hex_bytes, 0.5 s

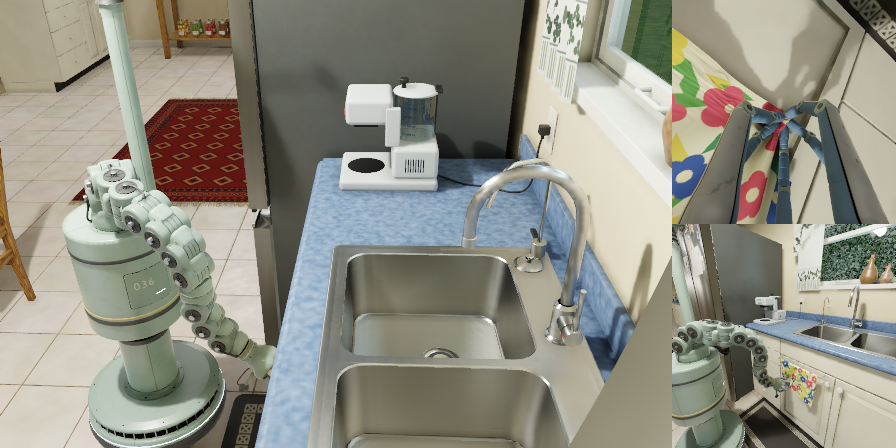R -103 1224 1226, 77 63 -7, 28 -24 93, 7, tips 0 -9 192, 14 -4 192, 6 9 191, -6 8 192, -11 -3 192. Camera 1707, -1 49 87, 100 2 0

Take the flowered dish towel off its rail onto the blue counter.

7DB80D806800800800FD58008D77B46E485579075A7197948837547918E184D795
